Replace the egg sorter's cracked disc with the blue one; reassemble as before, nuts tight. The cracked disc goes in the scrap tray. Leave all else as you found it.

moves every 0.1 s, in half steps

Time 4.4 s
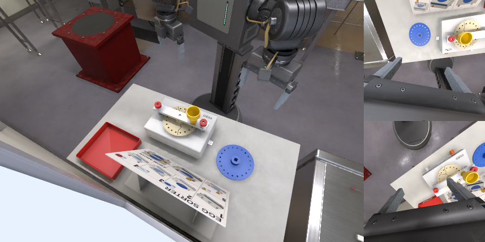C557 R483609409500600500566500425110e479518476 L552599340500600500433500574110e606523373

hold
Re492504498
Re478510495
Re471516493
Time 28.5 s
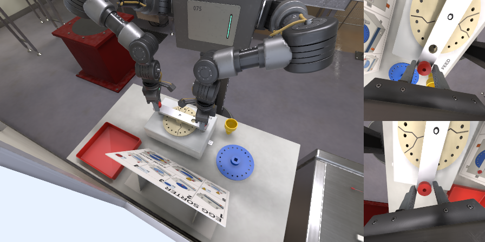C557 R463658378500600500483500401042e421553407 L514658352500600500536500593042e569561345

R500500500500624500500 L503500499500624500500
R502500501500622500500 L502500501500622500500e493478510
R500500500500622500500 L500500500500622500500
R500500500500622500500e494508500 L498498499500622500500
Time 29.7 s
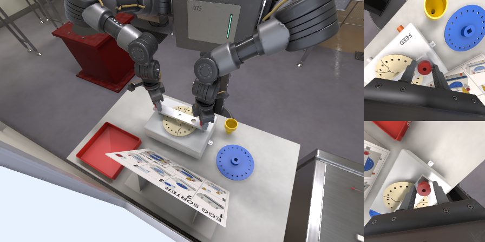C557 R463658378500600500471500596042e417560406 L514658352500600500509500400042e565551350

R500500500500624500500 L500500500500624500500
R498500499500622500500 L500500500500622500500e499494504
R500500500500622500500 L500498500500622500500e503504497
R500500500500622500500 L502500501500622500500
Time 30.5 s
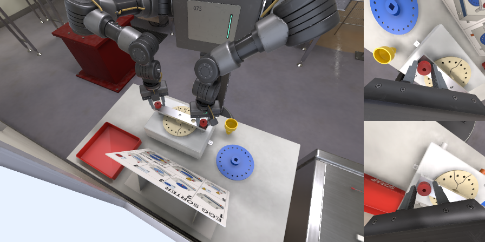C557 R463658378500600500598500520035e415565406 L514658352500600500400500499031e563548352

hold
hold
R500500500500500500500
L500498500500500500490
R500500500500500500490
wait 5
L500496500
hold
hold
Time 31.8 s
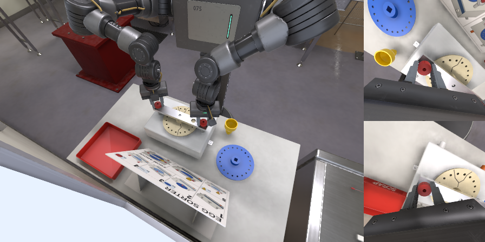C557 R463658379500600500598500517031e415565406 L514658352500600500400500502031e563548352

R500500500500450500500 L500496500500450500500
R500500500500400500500e504486501 L500496500500400500500
R500500500500380500500 L500496500500380500500
R500500500500378500500 L500496500500378500500
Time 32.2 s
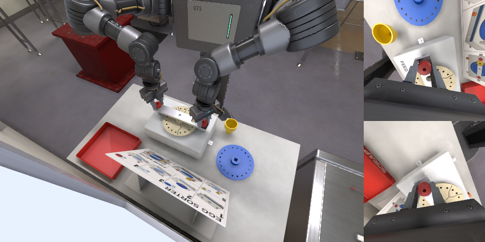C557 R463658378500600500566500575031e415563406 L515658352500600500421500439031e565551350

R500500500500376500500e506486502 L500496500500376500500
R500500500500378500500 L500496500500378500500e509514492
R502500501500376500500 L500496500500378500500
R502500501500376500500 L498496499500376500500
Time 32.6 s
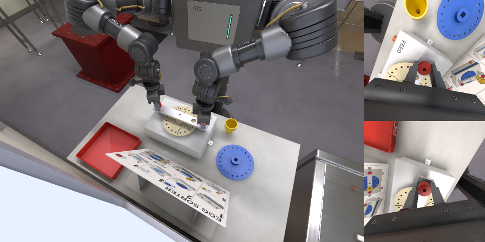C557 R463658378500600500482500598031e416561407 L515658352500600500498500400031e567555347

R502500501500376500500e506486500 L498496499500376500500
R501500503500376500500 L498496499500376500500
R501500503500376500500 L498496499500376500500e507516492
R501500503499378502500 L500496500500378500500
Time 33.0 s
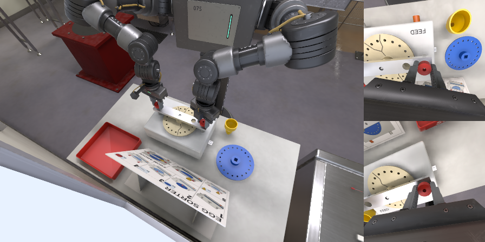C557 R463658378500600500412500547031e417558407 L515658352500600500577500437031e569560345

R501500503499378502500 L500496500500376500500
R501500503500378500500e511484499 L500496500500378500500e506516494
R499500502502378501500 L500496500500378500500
R499500502501376503500 L500496500500376500500
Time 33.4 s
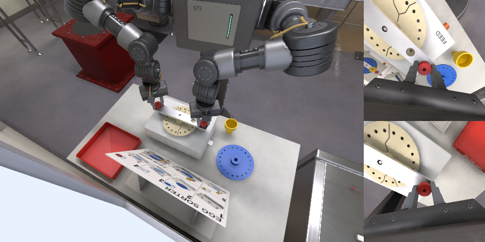C557 R463658378500600500408500461031e419555407 L514658352500600500598500521031e570564344

R499500504499378502500 L500496500500378500500e503510497
R499500504499376502500 L500496500500378500500e501490503
R497500501499376502500 L500496500500378500500
R497500501499376502500e513484500 L500496500500376500500e502500501
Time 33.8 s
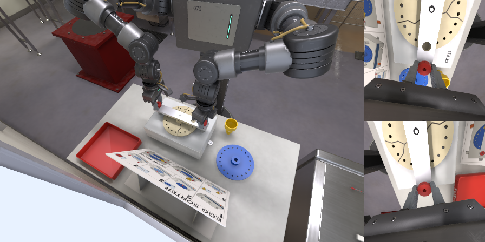C557 R464658378500600500473500404031e420553407 L514658352500600500545500589031e570565343

R497500501499378502500 L500496500500376500500e499488504
R497500501499378502500 L500496500500376500500
R497500501499376502500 L500496500500378500500
R497500501499384502511e510486501 L500496500500384500511e504514495
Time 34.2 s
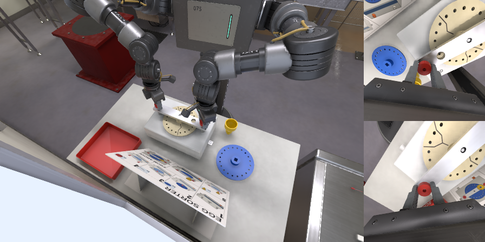C557 R464658378500600501558500419031e423551407 L514658352500600500459500591031e571566343

R498500499499428502500 L500496500500426500500
R500500500498472499500
R500498500
R500500500500508500500 L500500500500508500500
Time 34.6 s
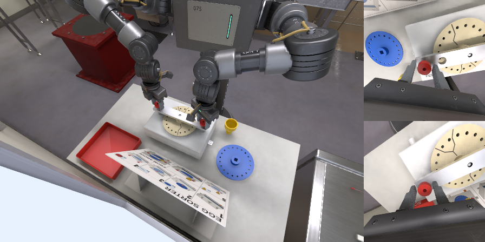C557 R463658378500600500574500433042e423549407 L514657352500600500440500580042e571567343

R500500500500550500500 L500502500500550500500
R500500500500596500500 L500502500500596500500e496482505
R500498500500618500500 L499500502500618500500
R500498500500622500500e494506500 L499498502500622500500
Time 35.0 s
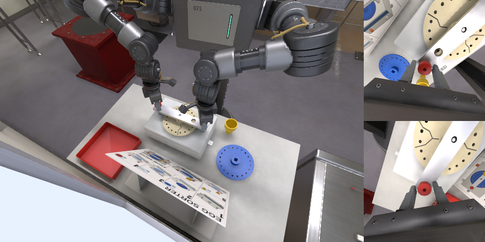C557 R463658378500600500516500401042e422551407 L514657352500600500503500600042e570564343

R500500500500624500500 L499500502500624500500
R500500500500624500500 L502500501500624500500
R500500500500622500500 L502500501500622500500e491480510
R500500500500624500500 L500500500500624500500
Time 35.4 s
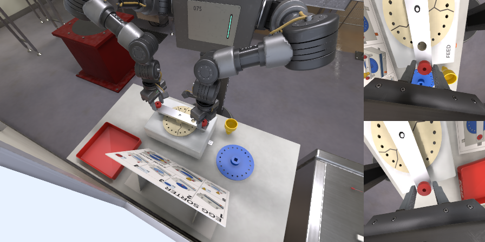C557 R463657378500600500433500426042e420554407 L514657352500600500580500560042e569560345

R500500500500622500500e496508499 L497498501500622500500
R500500500500622500500 L500498500500622500500
R502500501500624500500 L502498501499624502500e492474512
R502500501500624500500 L502500501499624502500
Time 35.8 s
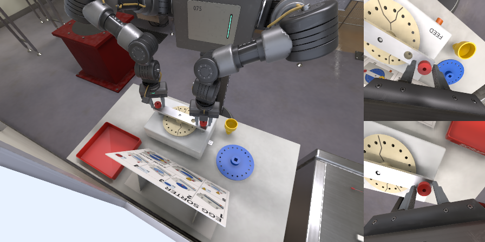C557 R463658378500600500400500506042e418556407 L514657352500600500597500475042e567556347

R499500502500622500500 L500500500500622500500
R499500502500622500500e496508501 L500500500500622500500
R500500500500622500500 L498500499500622500500
R500498500500622500500 L500498500500624500500e489476515
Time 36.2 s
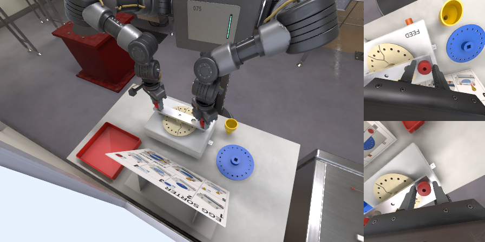C557 R463658378500600500441500581042e417559407 L514657352500600500542500409042e566552349

R500500500500622500500 L502498501500622500500
R500500500500624500500 L500498500499622502500e499494502
R500500500500622500500 L500500500500622500500
R500500500500624500500e499508497 L501502498500624500500e504508495
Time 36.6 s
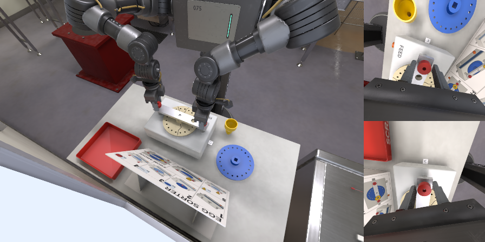C557 R463658378500600500527500596042e415562406 L514657352500600500455500411042e564549351

R502500501500624500500 L500500500500624500500
R500498500500622500500 L501500503500622500500e503502499
R500500500500622500500 L499498502500622500500e503502499
R499500502500616500483 L500500500500616500483
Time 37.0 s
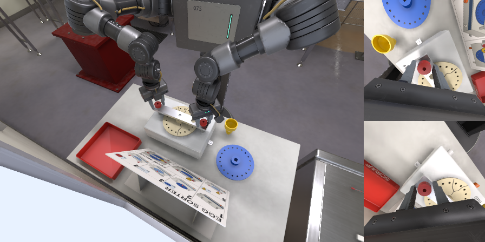C557 R463658378500600500592500540042e415564406 L514657352500600500402500479042e565550350

R500500500500574500500 L500500500500574500500
R500500500500530500500 L500500500500530500500
R500500500500506500500 L500500500500506500500
hold
hold
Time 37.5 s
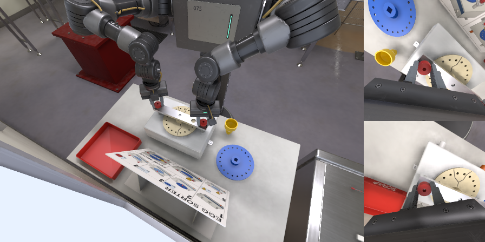C557 R463657378500600500598500517031e414565406 L514657352500600500400500502030e564549351

R500500500500500500490 L500500500500500500490
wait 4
L500502500
hold
hold
R500500500500450500500e502492501 L500502500500450500500
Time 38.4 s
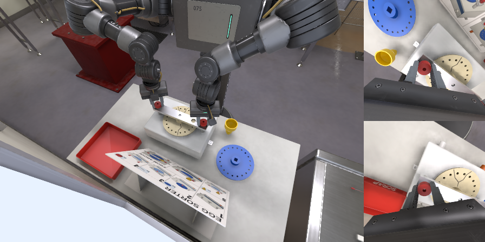C557 R463657378500600500598500521031e414565406 L514657352500600500400500499030e564549351

R500500500500400500500 L500502500500400500500
R500500500500378500500e506484502 L500502500500378500500
R500500500500378500500 L498502499500376500500
R500500500500378500500 L498502499500376500500
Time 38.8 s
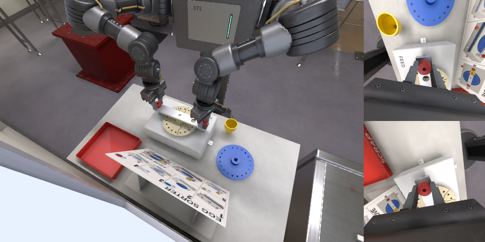C557 R463657378500600500547500588031e415563406 L515657352500600500436500423030e566553348

R500500500500378500500e506486500 L498502499500376500500e507518490
R500500500500376500500 L498502499500374500500
R500500500500376500500 L498502499500374500500
R500500500499376502500 L498502499500376500500
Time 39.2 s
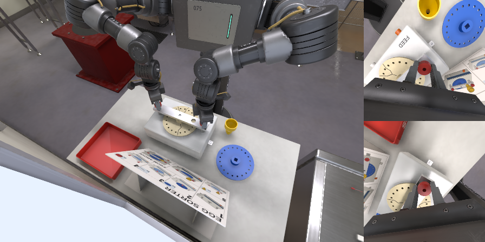C557 R463657378500600500461500592031e416560407 L515657352500600500520500402030e568558346

R499500502499378502500e511484499 L498502499500376500500e507518492
R499500502500378500500 L498502499499376502500
R499500502500376500500 L498502499500376500500
R499500502499378502500e511486499 L498502499500376500500
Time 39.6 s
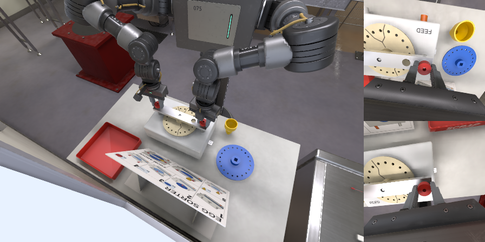C557 R463657378500600500404500527031e417558407 L515657352500600500589500454030e569562344

R499500502499378502500 L498502499499376502500
R499500502500376500500 L498502499500374500500e504520493
R499500502502376501500 L498502499500374500500e498504499
R499500502499376502500 L498502499500374500500e497498501
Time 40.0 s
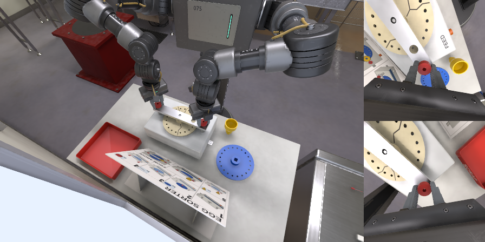C557 R463657378500600500419500441031e419555407 L514657352500600500591500542030e570565343

R499500502499378502500 L498502499500376500500
R499500502499378502500e513484500 L498502499500378500500e500498500
R499500502499378502500 L500502500500376500500e499492502
R499500502499376502500 L500502500500376500500
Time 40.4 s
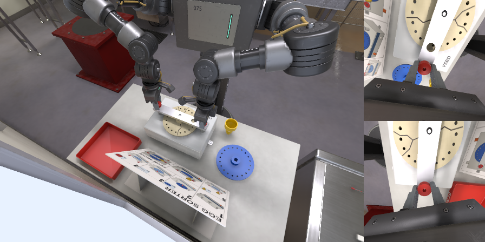C557 R463657378501600500495500400031e421552407 L514657352500600500524500597030e570564343

R499500502499376502500 L500502500500376500500e500502500
R497500501499378502500 L500502500500376500500e499494502
R497500501499386502511 L500502500500384500512
R497500501500426500500 L500502500500426500500
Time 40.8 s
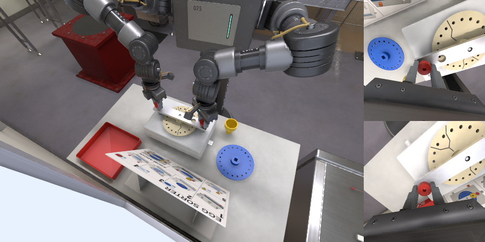C557 R463657378500600500571500429031e423550407 L514657352500600500445500583031e570564343

R500500500500472500500 L500502500500472500500
R500500500
R500500500499508502500e507494498 L499498502500508500500
R500500500499550502500e503498499 L500500500500550500500
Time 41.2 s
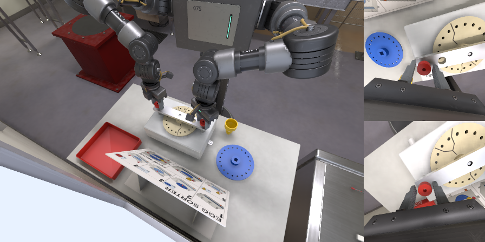C557 R463657379500600500571500429042e423549407 L514657352500600500445500583042e570565343

R501498498500596500500 L500500500500594500500
R500500500500620500500 L500500500500618500500e493478508
R498500499500624500500 L498498499500624500500
R499500502498624499500e491512501 L500498500500624500500
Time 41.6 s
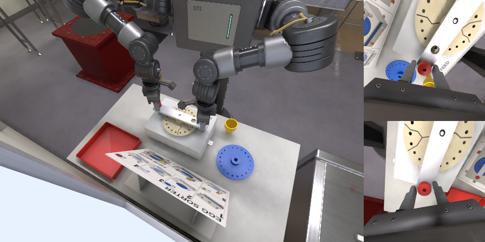C557 R463657378500600500493500400042e422552407 L514657352500600500526500597042e569561344

R500500500498622499500 L502500501500622500500
R502500501500622500500 L502500501500622500500e493476510
R500500500500622500500 L502500501500622500500
R500500500500622500500e494510498 L500500500500622500500
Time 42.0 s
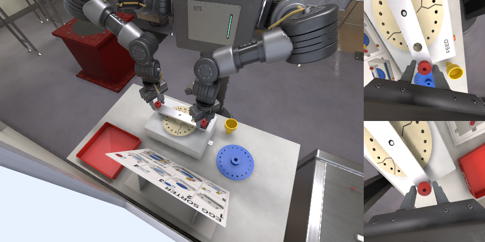C557 R463657378500600500418500443042e419554407 L514657352500600500592500540042e568557346

R500500500500622500500 L499500502500622500500
R500500500500622500500 L500498500499622502500e492478512
R499500502500622500500 L500500500499622502500
R502500501500622500500e494508500 L500500500500622500500
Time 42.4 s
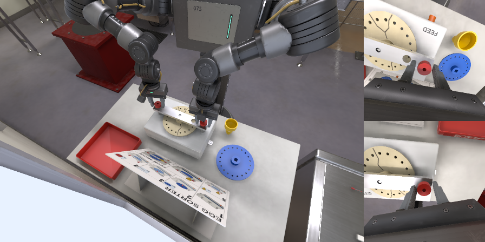C557 R463657378500600500404500527042e418557407 L514657352500600500589500455042e566553348

R500500500500622500500 L500498500500622500500
R500500500500624500500 L500500500500624500500
R500500500500624500500e494510500 L500500500500624500500e499494504
R500500500500622500500 L500500500500622500500
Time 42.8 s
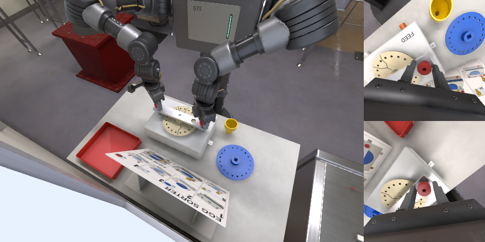C557 R463657378500600500462500592042e417560407 L514657352500600500520500402042e565550350

R500500500500622500500 L500500500500622500500e503500499
R500500500500622500500 L500500500500622500500
R500500500500622500500e496510499 L500500500500622500500e500500500
R502500501500622500500 L500498500500622500500e506504495
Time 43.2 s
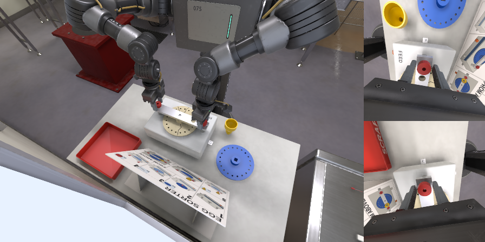C557 R463657378500600500547500588042e415562407 L514657352500600500437500423042e564550351

R501500503500622500500 L502500501500622500500
R500500500500624500500 L500500500502624501500
R500500500500616500483e494510500 L499500502500616500482
R500500500500574500500 L499500502500574500500
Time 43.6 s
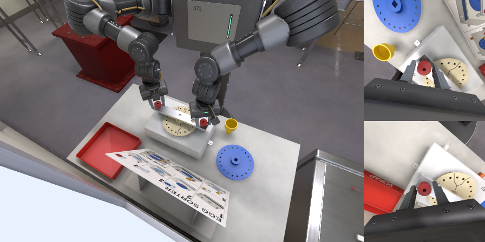C557 R463657378500600500597500524036e415565406 L514657352500600500400500496041e564548351

R499500502500530500500 L500498500500530500500
L501500498500506500500
hold
R500500500500500500500
R500500500500500500490
L499500497500500500490
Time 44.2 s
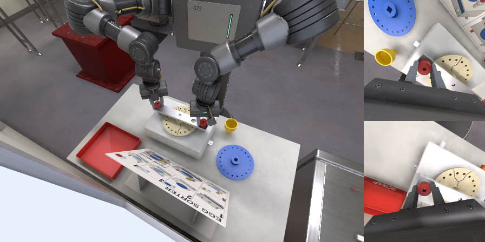C557 R463657378500600500598500517031e415565406 L514657352500600500400500503030e563548352

hold
hold
R500500500500450500500 L498500499500448500500
R500500500500400500500e504488501 L498500499500398500500
R500500500500378500500 L499498497500376500500
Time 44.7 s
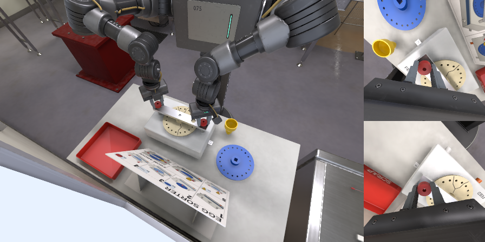C557 R463657378500600500586500550031e415564406 L514657352500600500405500468030e564550351

R500500500500378500500 L499498497500376500500e509516490
R500500500500378500500 L500498500500376500500
R499500502500378500500e508484501 L500498500500376500500
R499500502500376500500 L500498500500376500500
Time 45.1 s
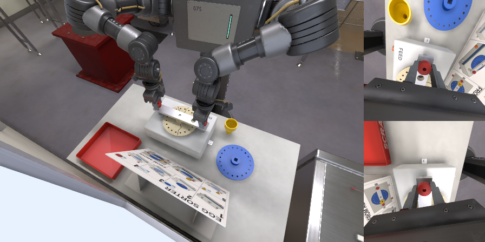C557 R463657378500600500516500599031e416561407 L514657352500600500466500406030e567554348

R499500502499376502500 L500498500500378500500
R499500502499376502500 L500498500500376500500e507518492
R499500502500378500500e511486499 L500500500500378500500
R499500502500378500500 L500500500500376500500
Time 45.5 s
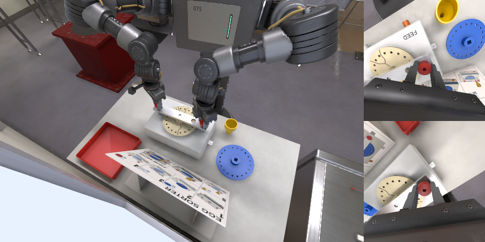C557 R463657378500600500432500573031e417559407 L514657352500600500552500415030e568558346

R499500502499378502500 L500500500500378500500
R499500502499378502500e511486499 L500500500500378500500
R499500502500378500500 L500498500500378500500
R499500502500378500500 L500498500500378500500e504514495
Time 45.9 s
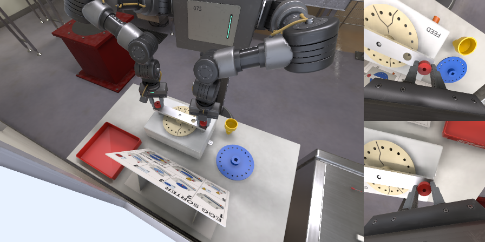C557 R463657378500600500400500494031e418556407 L514657352500600500599500487030e570562344

R499500502499376502500 L500498500500376500500
R499500502499376502500e511484499 L499498502500376500500e504514495
R499500502499378502500 L497498501500378500500e500498500
R499500502499376502500 L498498499500378500500e497498501
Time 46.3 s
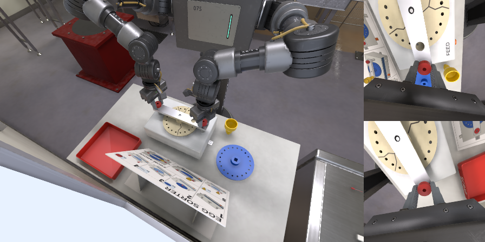C557 R463657378500600500442500418031e420553407 L515657352500600500572500569030e570564343

R499500502499376502500 L498498499500376500500e503504499
R499500502500378500500 L498498499500378500500e499494502
R499500502500376500500 L498498499500376500500e499494502
R499500502499378502500 L498500499500378500500
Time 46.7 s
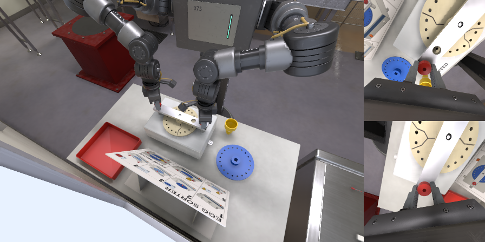C557 R463657378500600500528500404031e422551407 L515657352500600500491500600030e570564343

R499500502500384500511 L498500499500384500512
R500500500500426500500 L498500499500424500500
R500500500500472500500
hold
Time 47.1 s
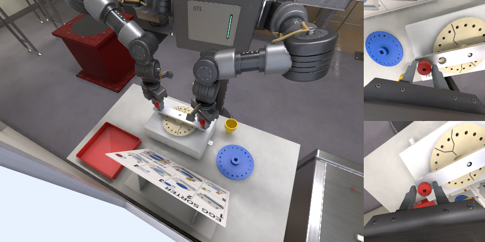C557 R463657378500600500574500433042e423550407 L514657352500600500440500580042e571567343

R500500500500508500500 L500500500500508500500e499492502
R500498500500550500500e500498500 L500500500500550500500e499484504
R500498500500596500500 L502498501500596500500
R500500500500618500500 L501498503500618500500
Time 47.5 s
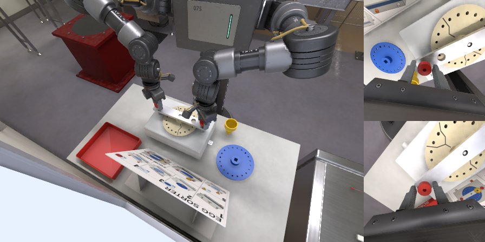C557 R463657378500600500547500412042e423550407 L514657352500600500471500596042e570565343

R500500500500622500500 L499500502500622500500e496480507
R500500500500622500500 L498500499500622500500
R500500500499622502500e494510498 L500500500500622500500
R500500500499622502500 L500500500500622500500
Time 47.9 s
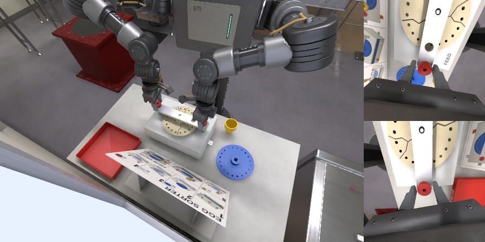C557 R463657378500600500461500408042e420553407 L514657352500600500556500583042e569561345

R500500500500622500500e494508500 L502500501500622500500e494476511
R499500502498622499500 L500500500500622500500
R499500502500622500500 L499498502500622500500
R499500502500622500500e494512498 L499498502500624500500e494478511
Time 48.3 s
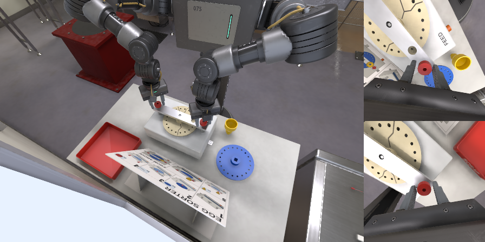C557 R463657378500600500404500473042e419556407 L514657352500600500600500508042e568557347

R500500500500622500500 L500500500500622500500
R502500501500624500500 L501500498500622500500
R502500501500624500500e494510498 L500500500500624500500e492478512
R500500500500622500500 L500500500500622500500
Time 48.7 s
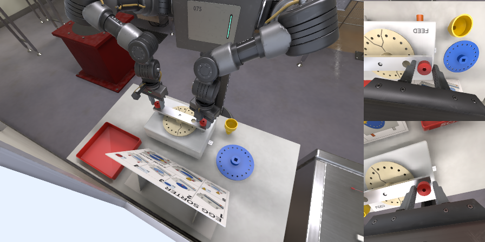C557 R463657378500600500419500558042e417558407 L514657352500600500569499427042e566552349

R500500500500622500500 L500498500502622501500
R500500500500622500500e496510499 L500498500502622501500
R500500500500620500500 L500500500499620502500e499494502
R500500500500620500500 L500500500499620502500
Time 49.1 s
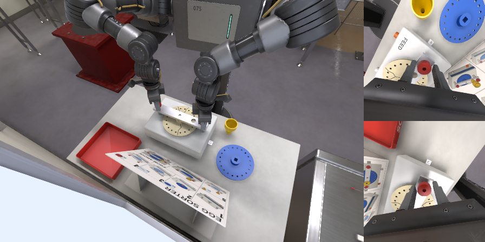C557 R463657378500600500494500600042e416560407 L514657352500600500487500401042e564549351

R500500500500622500500 L502500501500622500500e503506497
R502500501500624500500 L500500500500624500500
R500500500500622500500e498510499 L500500500500622500500e503506497
R500498500500622500500 L500498500500622500500
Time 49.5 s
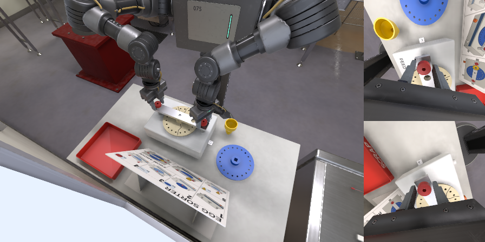C557 R463657378500600500574500567042e415563406 L514657352500600500414500449042e565550350

R500500500500614500483 L502500501500614500482
R500500500500576500500 L500500500500576500500
R499500502500532500500 L499500502500530500500
L500500500500506500500
